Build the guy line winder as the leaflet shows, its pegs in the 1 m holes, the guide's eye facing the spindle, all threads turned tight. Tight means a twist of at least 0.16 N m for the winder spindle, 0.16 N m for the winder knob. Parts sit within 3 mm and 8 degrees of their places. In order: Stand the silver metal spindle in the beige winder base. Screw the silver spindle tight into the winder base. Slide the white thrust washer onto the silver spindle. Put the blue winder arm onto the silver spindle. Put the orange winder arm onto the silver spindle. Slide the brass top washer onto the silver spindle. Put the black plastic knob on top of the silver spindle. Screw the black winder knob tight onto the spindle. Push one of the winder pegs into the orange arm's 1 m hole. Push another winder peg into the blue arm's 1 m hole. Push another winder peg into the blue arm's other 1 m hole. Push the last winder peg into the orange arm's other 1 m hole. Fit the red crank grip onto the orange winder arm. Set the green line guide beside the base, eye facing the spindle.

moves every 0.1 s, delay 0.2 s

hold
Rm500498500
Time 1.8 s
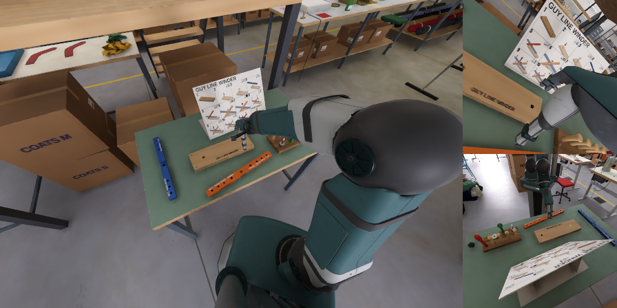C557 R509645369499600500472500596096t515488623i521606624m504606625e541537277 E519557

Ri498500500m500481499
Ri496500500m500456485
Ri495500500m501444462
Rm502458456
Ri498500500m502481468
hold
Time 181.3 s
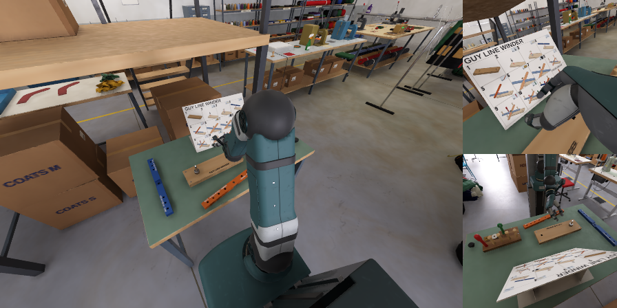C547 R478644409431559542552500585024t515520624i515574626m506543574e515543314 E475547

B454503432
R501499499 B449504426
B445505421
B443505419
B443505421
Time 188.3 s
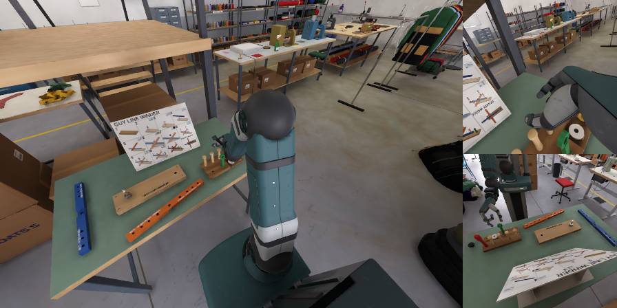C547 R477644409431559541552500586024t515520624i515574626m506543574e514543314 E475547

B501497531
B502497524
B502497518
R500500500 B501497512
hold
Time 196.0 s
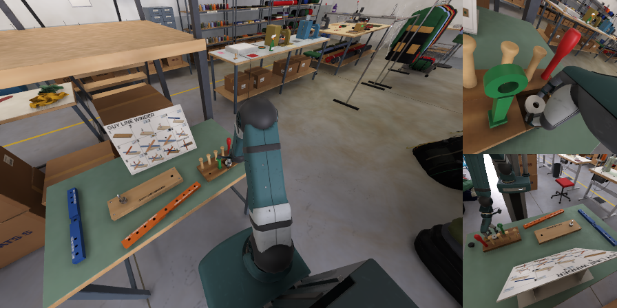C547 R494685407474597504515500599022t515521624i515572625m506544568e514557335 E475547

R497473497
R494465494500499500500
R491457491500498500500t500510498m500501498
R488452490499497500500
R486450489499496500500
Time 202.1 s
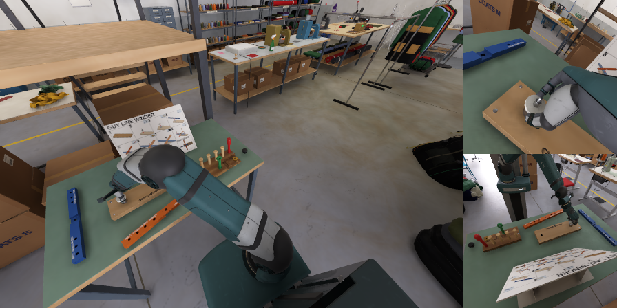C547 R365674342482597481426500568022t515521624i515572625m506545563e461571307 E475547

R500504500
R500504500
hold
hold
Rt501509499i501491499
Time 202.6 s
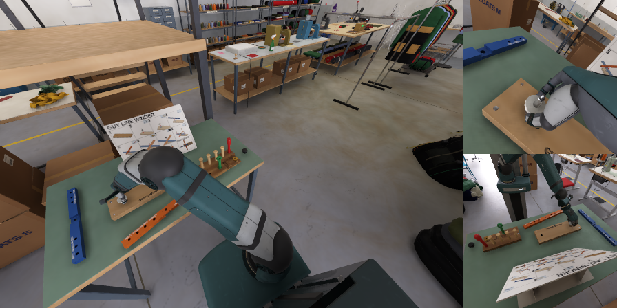C547 R365677342482597481426500568022t515521624i515572625m506545563e460572307 E475547

Rt500504500i500496500
Rt500499500i500501500
Rt500497500i500503500
Rt500495500i500505500
Rt500495500i500505500m500499504
Rm500498507
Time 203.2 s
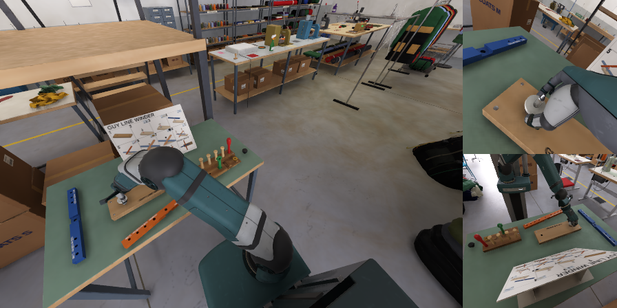C547 R365677342482597481426500568027t515518624i515575626m506545563e460572307 E475547

Rm500499509
hold
Rm500501504
Rm500501502
Rm500500502
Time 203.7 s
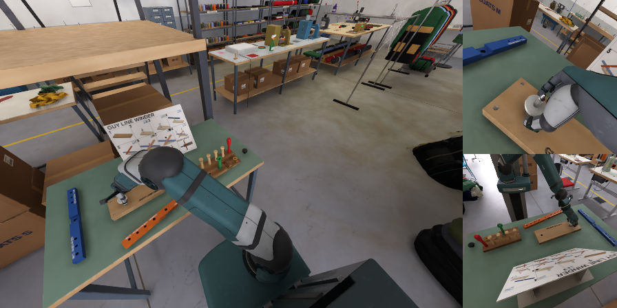C547 R365677342482597481426500568031t515515624i515579626m506543573e460572307 E475547

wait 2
R501494501
R502485502
R503475503
R503468503501500500500
R498476498504495500500
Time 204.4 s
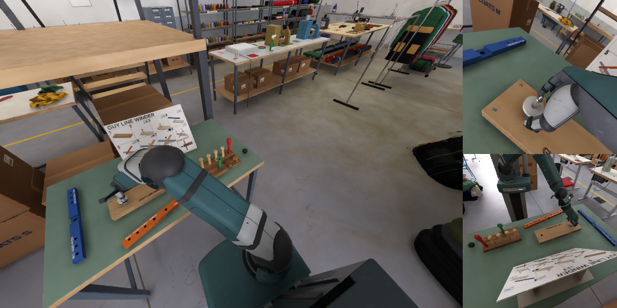C547 R365673342482597481427500568031t515515624i515579626m506543574e463568306 E475547

R490490492509488500500
R485500488511485499500
R484504487511485499500
R485504486511485500500
R486505486511485500500
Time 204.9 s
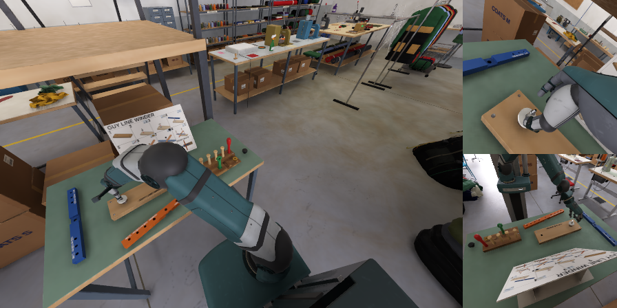C547 R361665339485599491416492554031t515515624i515579626m506543574e462567304 E475547

R485506486512486500500
R485505486512486501500
R485505486512486501500
R485505486512486501500
R485506486513486501500
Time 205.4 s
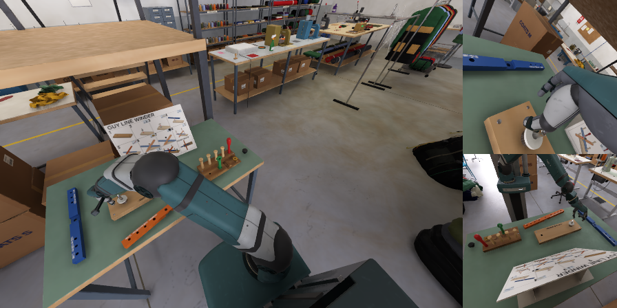C547 R353668333485598509405483526031t515515624i515579626m506543574e458572301 E475547

R485506485513486500500
R485505486513487500500
R486506486513487501500
R486506486513487502500
R486506486513487501500
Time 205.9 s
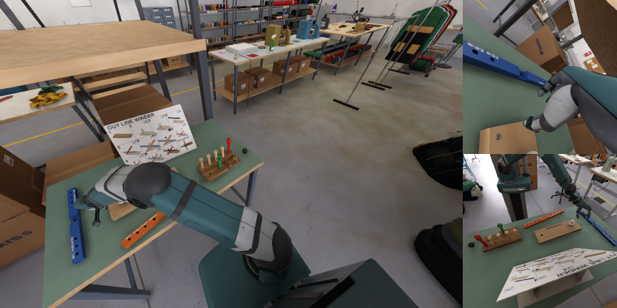C547 R345671326480594528402480496031t515514624i515579626m506543574e454577297 E475547

R485506485514487501500
R486506486514487502500
R486506486514488502500
R486507486514488502500
R486507486514488502500
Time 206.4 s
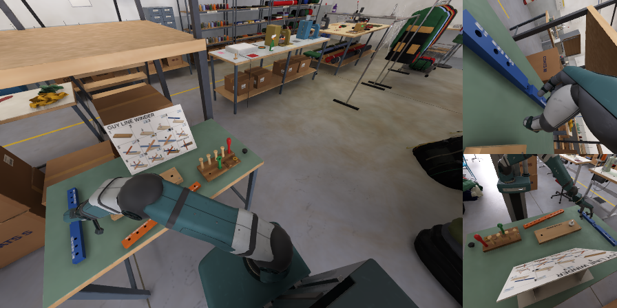C547 R336674320468583545407482467031t515514624i515579626m506543574e449583294 E475547

R486507486514489502500
R486506486514489502500
R485507486515489502500
R484509488515489502500
R483510492514491502500
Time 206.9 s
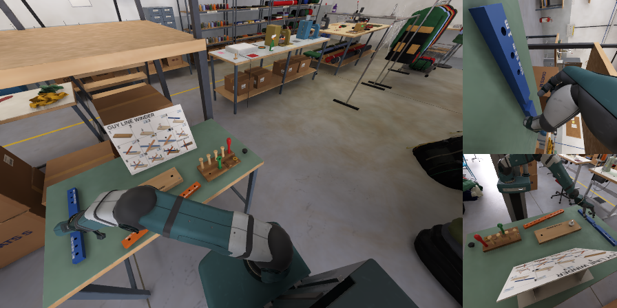C547 R328677313454568558417492444031t515514624i515579626m506543574e445591290 E475547

R486510499509495502500
R490509505
R494506505501500501500
hold
hold
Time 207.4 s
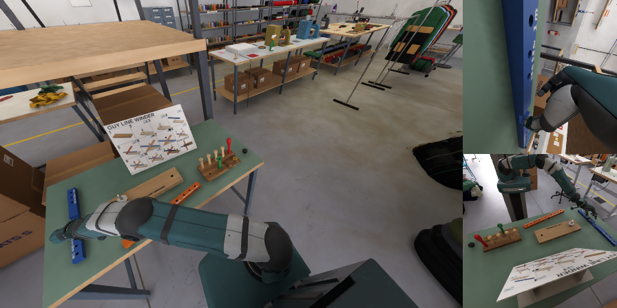C547 R320682312447556563424500435031t515514624i515579626m506543574e442601290 E475547

hold
R498504505500501500500
R494508510
R492510512500502500500
R492509512
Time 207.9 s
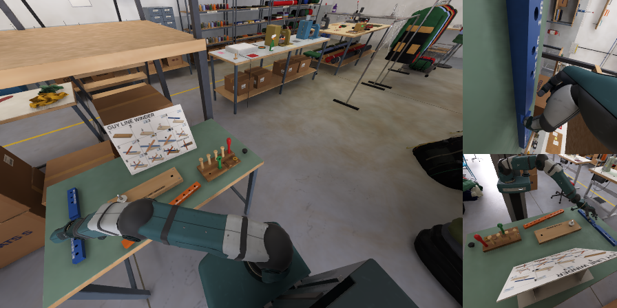C547 R319684313447556564423500436031t515514624i515579626m506543574e441605290 E475547

R492508510500501500500
R493507508500501500500
hold
R500501501
R500499500
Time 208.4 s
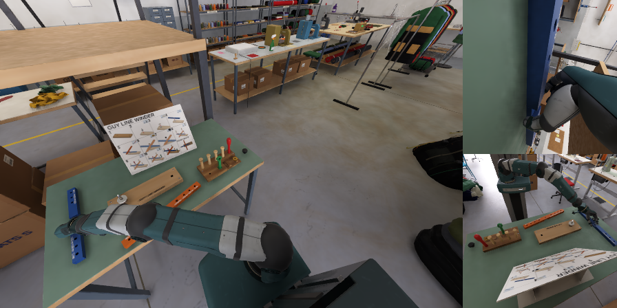C547 R315688319448556565422500438031t515514624i515579626m506543574e441614292 E475547

Rt500505500i500495500
hold
Rt500505500i500495500
Rt500504500i500494500
Rt500504500i500494500
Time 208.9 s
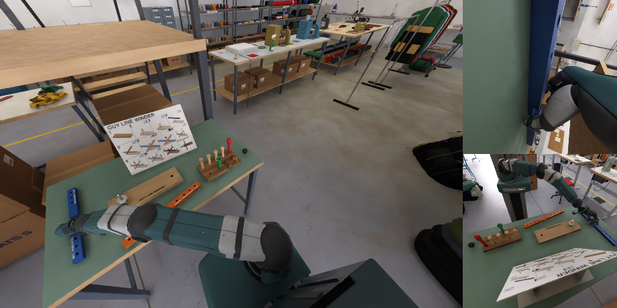C547 R315688319448556565422500438026t515518624i515575626m506543574e441614292 E475547

Ri500494500
Rt500504500i500494500
Rt500504500i500499500
Rt500501500i500497499
Rt501504499i501493498m500500499
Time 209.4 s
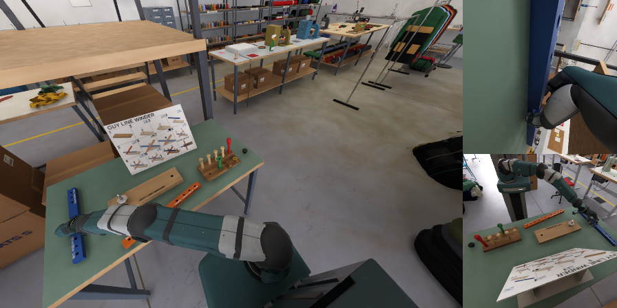C547 R315688319448556565422500438018t515523624i515569626m506543574e441614292 E475547

Rt500508498i501489497m500500497
Rt501510498i502488497
Ri501489498m500500497
Rm500500497
Rm500500497
Rm500500497
hold
R501499501t501510498m500500497
R501492501
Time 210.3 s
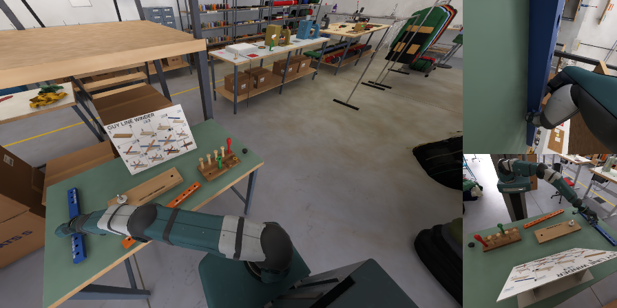C547 R315688319448556565422500437017t515523624i515567626m506543568e441614292 E475547

R501483501m500500497
R503475501
R509472503500501500500
R523474510500502500500t500511498m500501498
R537479517500503500500
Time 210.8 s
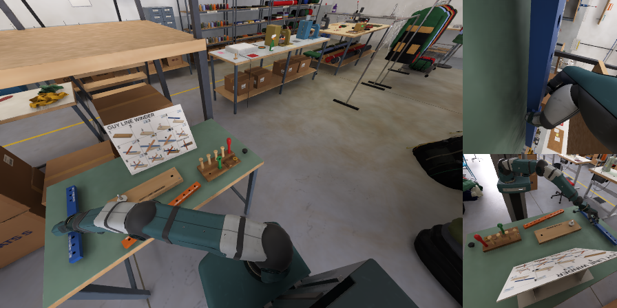C547 R316680319448556565422500438017t516523624i515567626m506543564e442604292 E475547

R545481520500504500500
R547481520500504499500
R547481521500505499500
R547481522499505499500
R547481523500506500500
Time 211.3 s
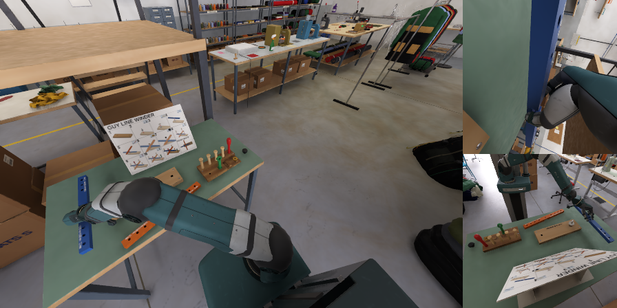C547 R337669328452556568418500442018t516523624i515567626m506544563e452578296 E475547

R546482522500505500500
R541488520500505499500
R534495517500504499500
R520504512t499510498m500501500
R507511506500501500500
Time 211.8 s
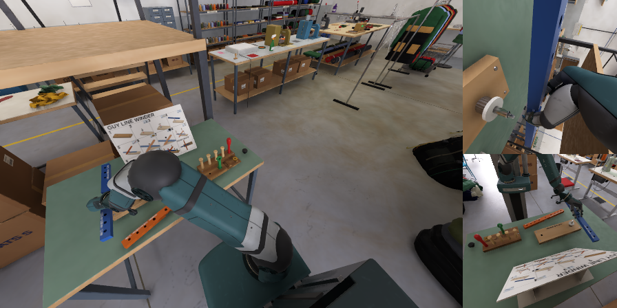C547 R361661338459556572413500450018t516523624i515567626m506544563e464563298 E475547

R501509503
hold
hold
hold
R500500500
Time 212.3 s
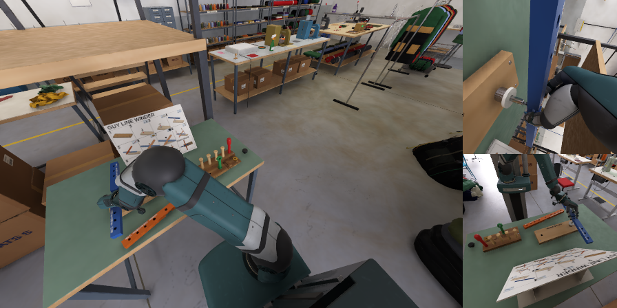C547 R364664340460556573413500451018t515523624i515567626m506545563e464564299 E475547

R501502500
R501504501
R501505501
R501505500500500500500
R501505500
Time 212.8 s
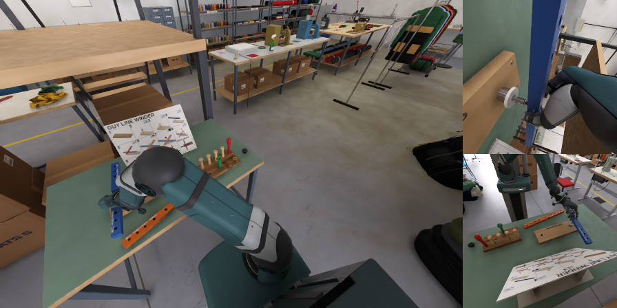C547 R364666340460556573412500452018t515523624i515567626m506545563e463565300 E475547

R500505500
R500505500
R500505500
R500505500
R500506500
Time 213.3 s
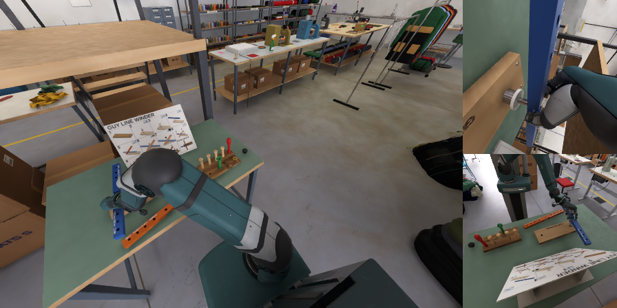C547 R364668340460556573412500452018t515523624i515567626m506545563e462567300 E475547

R500505500
R501504500
R500505500
R500505500
R500505500
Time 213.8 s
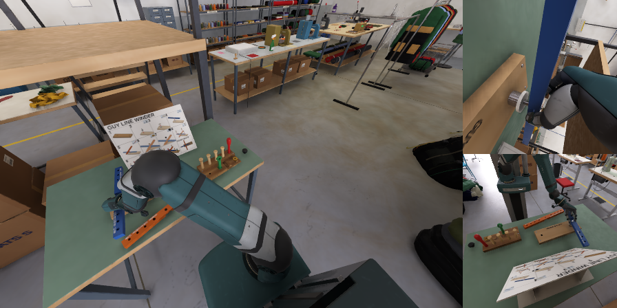C547 R365672340460556573412500452018t515523624i515567626m506545563e460569301 E475547

R500504500
R500504500
R500504500
R500503500
hold
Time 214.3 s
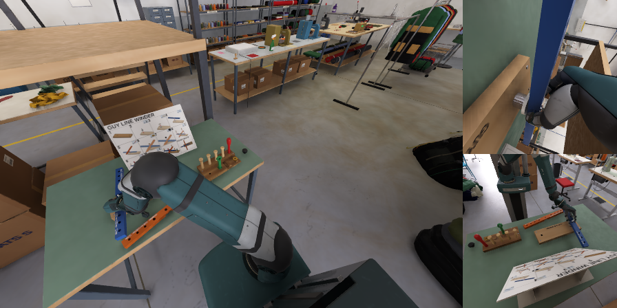C547 R364674340460556573413500452018t515523624i515567626m506545563e459570301 E475547

hold
hold
hold
R501500501t500508499i501492498
Rt500503499i501497499
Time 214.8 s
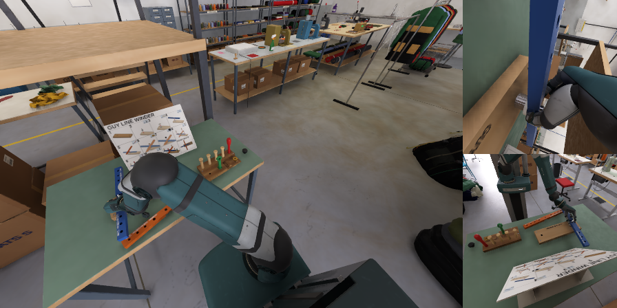C547 R364674340460556573413500452018t515523624i515567626m506545563e459570301 E475547

R500500500t500499500i500501500
Rt500497500i500503500
R500500500t500495500i500505500
Rt500491500i500511500m500499505
Rt500494500i500508500m500499506
Rt500498500m500500506
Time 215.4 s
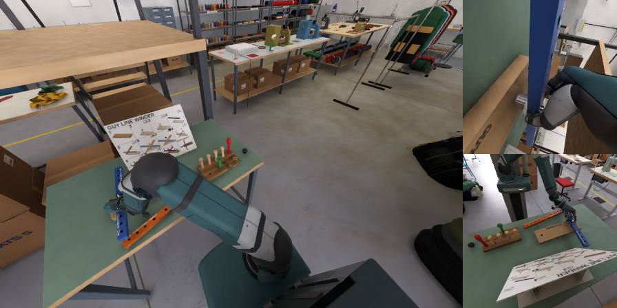C547 R364675340460556573413500452024t515519624i515572626m506545563e459571301 E475547

Rm500500506
Ri500499500m500499505
Rm500499504
hold
Rm500500501
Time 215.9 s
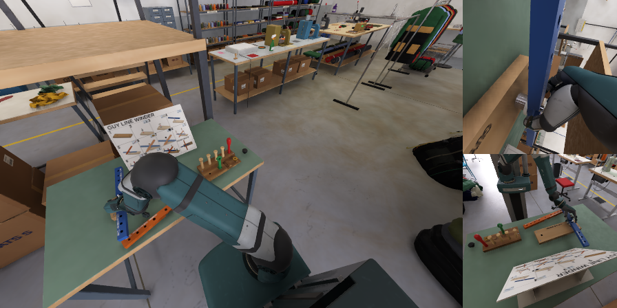C547 R364675340460556573413500452030t515515624i515578626m506544573e459571301 E475547

Rm500500501
R502494496
R505488492499499500500t500501500
R506481492496501501500
R505478496492504502500i500499500
R501481503489507504500t501504500i501495499m500500499
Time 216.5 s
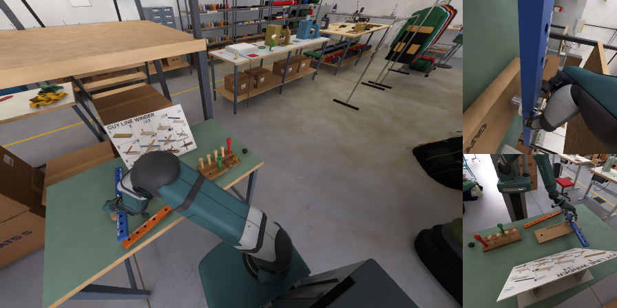C547 R366670338460557571412498452029t515516624i515577626m506543574e462566300 E475547

R498486509487509505500t500502500i500498500m499500500
R496490512485510505500t500504500i500496500m500500499
R496491512485510505500t500501500i499500500m500500501
R497491512486510505500t500504500i500496500m501500500
R497493513486510505500t500499500i500499500m500500501
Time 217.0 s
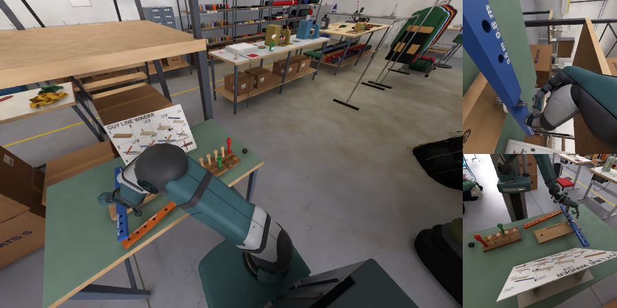C547 R365662342466572560406479472024t515519624i515574625m506543574e465563300 E475547

R497494513486510505500t500501500i501500500
R497495512485510505500i500499500
R497495513486510506500i499500500
R498497513486510506500i499500500
R497498513486510506500t500505499i500496499m500500499
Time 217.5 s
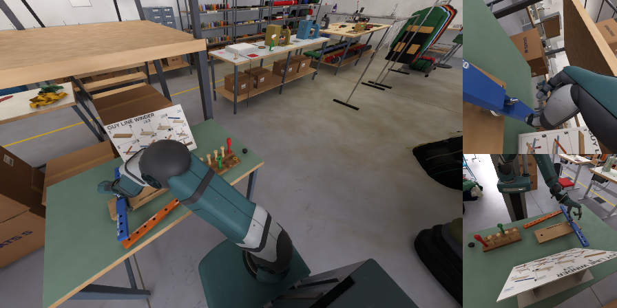C547 R364660347468583547406467495022t515520624i515572625m506543574e466563303 E475547

R497498513486510506500t500503500i500498500m500501500
R498498513486510507500t500503500i500496500m500500499
R498498513486510507500i500499500m500500501
R498499513486510507500t500502500i500497500m500499500
R498500513486510507500t500499500i500499500m500500501
